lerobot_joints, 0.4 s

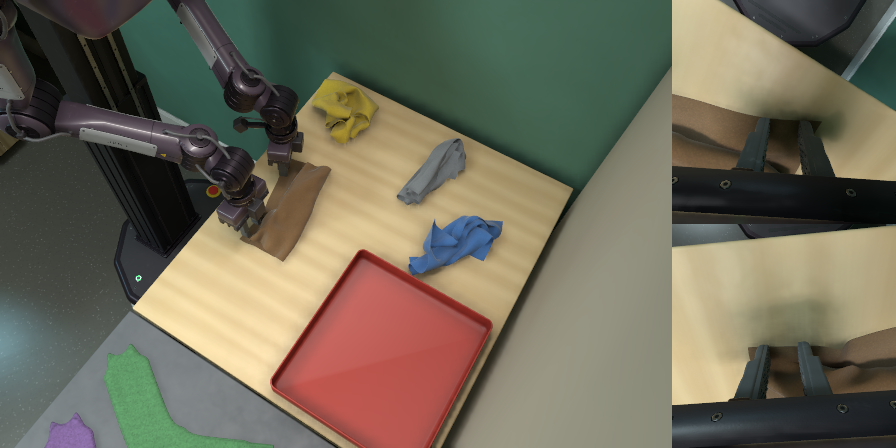R joints -13 0 -30 84 22 -67 8, 330 -67 814, 7 0 -100, 0 100 0, 27. L joints -19 -8 -19 87 36 -67 6, 301 105 813, 0 0 -100, -42 91 0, 27. Torso joints 947. Base. Camera 799 -510 1957, -24 42 -88, 85 53 2
{"right_j1.pos": -13.4, "right_j2.pos": 0.5, "right_j3.pos": -30.1, "right_j4.pos": 84.2, "right_j5.pos": 22.1, "right_j6.pos": -67.0, "right_j7.pos": 8.3, "right_grip.pos": 24, "left_j1.pos": -19.4, "left_j2.pos": -8.0, "left_j3.pos": -18.5, "left_j4.pos": 87.1, "left_j5.pos": 36.2, "left_j6.pos": -66.9, "left_j7.pos": 6.3, "left_grip.pos": 25, "t1.pos": 946.7, "forward.pos": 0.0, "left.pos": 0.0, "turn_left.pos": 0.0}

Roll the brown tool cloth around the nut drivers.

{"right_j1.pos": -13.3, "right_j2.pos": 0.4, "right_j3.pos": -29.8, "right_j4.pos": 83.8, "right_j5.pos": 21.9, "right_j6.pos": -66.9, "right_j7.pos": 8.3, "right_grip.pos": 21, "left_j1.pos": -19.5, "left_j2.pos": -8.3, "left_j3.pos": -18.0, "left_j4.pos": 86.8, "left_j5.pos": 35.6, "left_j6.pos": -66.5, "left_j7.pos": 6.4, "left_grip.pos": 19, "t1.pos": 946.2, "forward.pos": -0.1, "left.pos": -0.1, "turn_left.pos": 0.0}
